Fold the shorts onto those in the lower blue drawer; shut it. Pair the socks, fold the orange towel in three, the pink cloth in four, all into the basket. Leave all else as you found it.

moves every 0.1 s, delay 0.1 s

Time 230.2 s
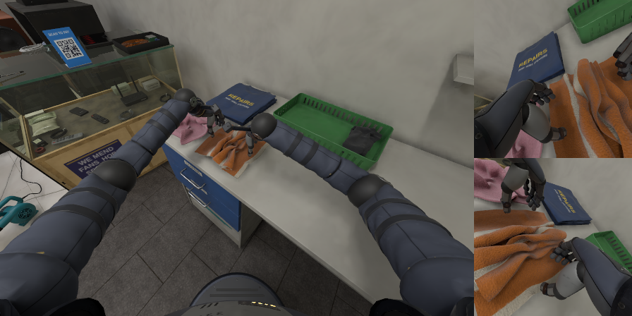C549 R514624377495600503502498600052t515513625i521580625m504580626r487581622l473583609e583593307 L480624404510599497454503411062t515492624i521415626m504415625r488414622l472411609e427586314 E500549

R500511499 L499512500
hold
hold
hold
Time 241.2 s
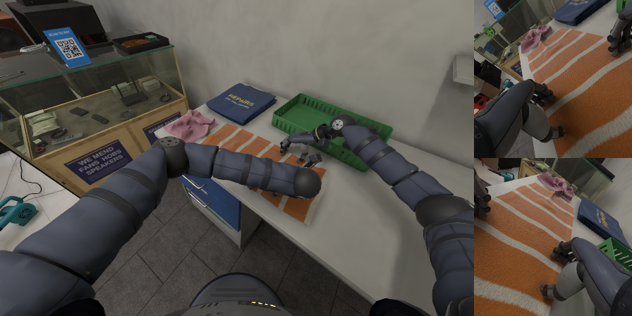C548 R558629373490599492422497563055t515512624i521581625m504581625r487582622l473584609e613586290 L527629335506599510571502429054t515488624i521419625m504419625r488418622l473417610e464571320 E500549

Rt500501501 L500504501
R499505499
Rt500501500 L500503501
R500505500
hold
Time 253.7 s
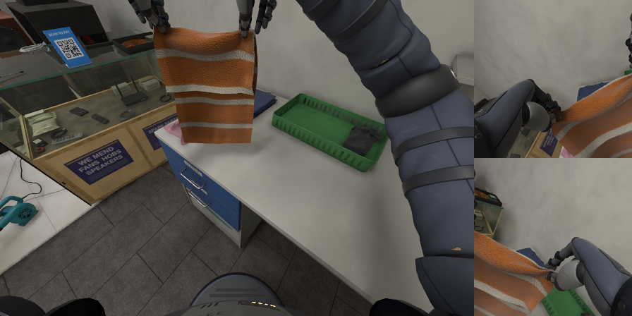C549 R506521372493590543512458590002t514536624i522553626m509553627r487547621l473549610e573534320 L459521378518590540488542410000t517464625i522449626m502451625r488453622l472451609e387519293 E500549

hold
hold
hold
hold
hold
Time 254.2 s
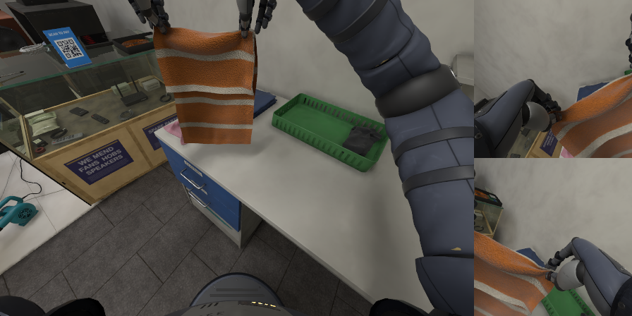C549 R506521372493590543512458590002t514536624i522553626m509553627r487547621l473549610e573534320 L459521378518590540488542410000t517464625i522449626m502451625r488453622l472451609e387519293 E500549

hold
hold
B500500498
B500500489
R501500500 B500500472
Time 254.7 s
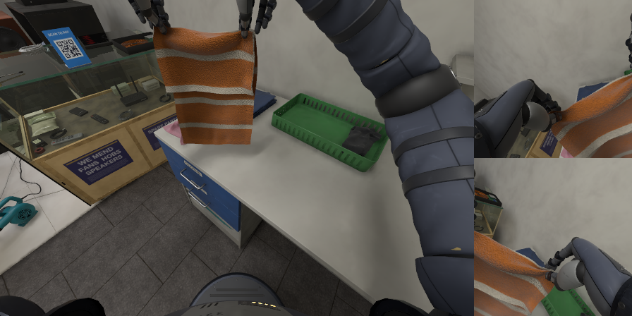C549 R506521372493590543512458590002t514536624i522553626m509553627r487547621l473549610e574534320 L459521378518590540488542410000t517464625i522449626m502451625r488453622l472451609e387519293 E500549

R503500500 L502500501 B499500455
L505500501 B499500446
L504499500 B500500447
B500500458
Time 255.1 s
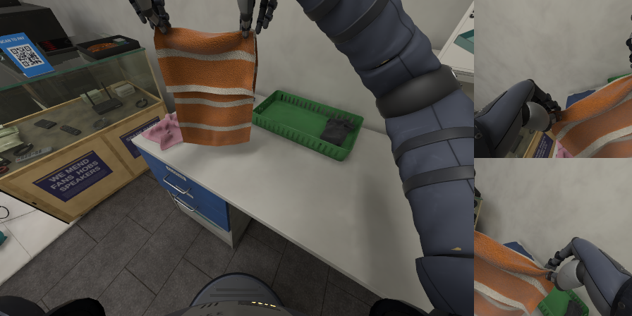C549 R507521372493590543513458590002t513536624i522553626m509554627r487547621l473549610e571534321 L459521379517590540488542410000t517464625i522449626m502451625r488453622l472451609e385519291 E500549

B499500478
B502500490
R495499498 L495499498 B510500485
R500500501 B521499471
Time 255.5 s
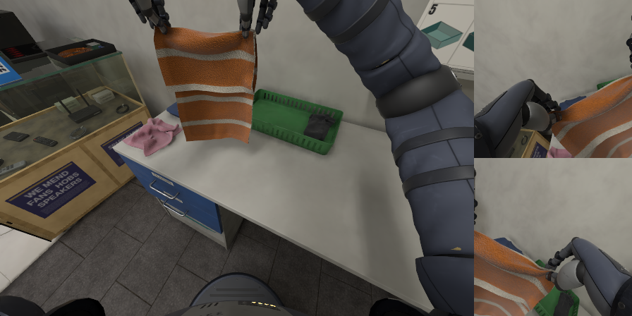C548 R506520372493590544512457590002t513536624i522553626m509554627r487547621l473549610e574534321 L459520379518590541489543410000t517464625i522449626m502451625r488453622l472451609e388519294 E500549

L505503505499501501500 B532499459
B540499453
R502502504499500500500 B544499446
Rt507539480 L499499500 B544499443
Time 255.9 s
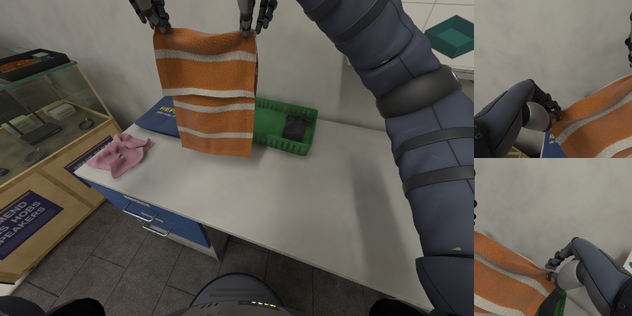C549 R507521372493590543513458590002t513536624i522552626m509554627r487547621l473549610e573534319 L459521378518590539487542410000t517464625i522449626m502451625r488453622l472451609e387519292 E500549

B540499445
B534499452
B526500465
B515500481
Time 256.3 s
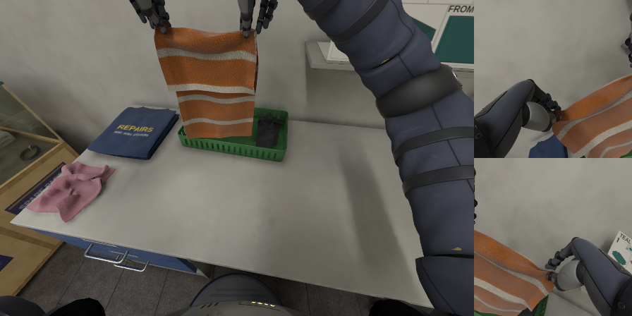C549 R507521372493590543513458590002t512536624i522552626m510554627r487548622l473549610e573533319 L459521378517590539487541410000t517464625i522449626m502451625r488453622l472451609e387519292 E500549

R496498495 L496498495
R495497494
L497497495
hold
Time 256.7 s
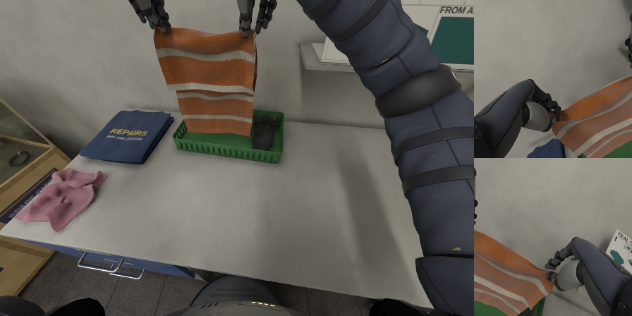C548 R507521372493590543512458590002t512536624i522552626m510554627r487548622l473549610e574534321 L459520378518590540488542410000t517464625i522449626m502451625r488453622l472451609e388519294 E500549

hold
R501501502
hold
hold
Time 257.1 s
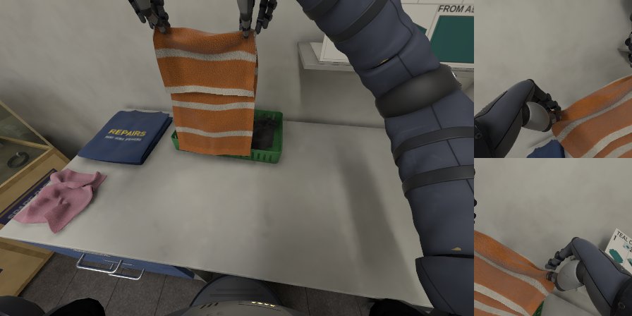C549 R507521372493590543512458590002t512536624i522552626m510554627r487548622l473549610e573533320 L459521378517590540487542410000t517464625i522449626m502451625r488453622l472451609e387519293 E500549

hold
L501500500
hold
hold
